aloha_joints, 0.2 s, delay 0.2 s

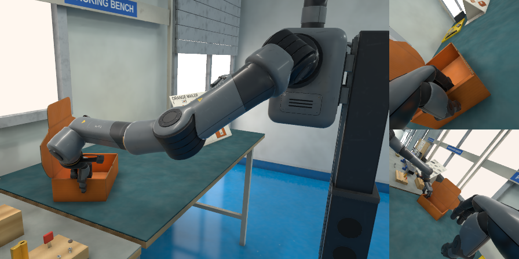R joints -65 79 56 144 123 -28 -39, 397 -268 1122, 29 31 -91, 64 64 42, 52, tips 17 12 124, 27 81 124, 6 81 125, -13 40 67. L joints 36 43 -32 65 89 -55 -58, 659 264 872, 9 -9 -99, -52 84 -12, 4, tips 16 -38 123, 24 -58 124, 6 -59 123, -14 -43 56. Torso joints 751. Base. Camera -16 931 1299, 39 -89 -24, -91 -41 4
[0.627, 0.746, -0.560, 1.143, 1.557, -0.952, -1.006, 0.04, 0.016, -0.038, 0.123, 0.024, -0.058, 0.124, 0.006, -0.059, 0.123, -0.014, -0.043, 0.056, -1.135, 1.371, 0.978, 2.511, 2.153, -0.493, -0.681, 0.54, 0.017, 0.012, 0.124, 0.027, 0.081, 0.124, 0.006, 0.081, 0.125, -0.013, 0.040, 0.067, 0.751, 0.000, 0.000, 0.000]

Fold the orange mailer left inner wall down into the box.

[0.657, 0.727, -0.555, 1.083, 1.591, -1.003, -1.096, 0.00, 0.021, -0.065, 0.110, 0.023, -0.044, 0.119, 0.006, -0.047, 0.118, -0.013, -0.042, 0.056, -1.134, 1.374, 0.977, 2.510, 2.152, -0.491, -0.680, 0.54, 0.017, 0.012, 0.124, 0.027, 0.080, 0.125, 0.006, 0.080, 0.125, -0.013, 0.040, 0.067, 0.751, 0.000, 0.000, 0.000]
